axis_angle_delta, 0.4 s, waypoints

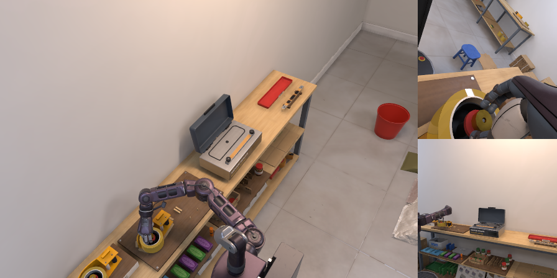R 506 1 864, 0 -1 -100, -50 87 0, 33, tips 13 17 104, 20 62 106, 5 63 105, -8 34 56, -18 32 50. Base. Camera -246 536 2390, 41 -56 -72, -82 -56 -3

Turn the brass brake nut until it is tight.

position: 0.0 0.0 0.0; rotation: -0.56 -0.60 -0.57 0.1; gripper: 1.9; thumb: 0.0 0.4 0.0; index: 0.0 -1.0 0.0; middle: 0.0 -0.9 0.1; ring: 0.0 0.0 0.0; little: 0.0 0.0 0.0
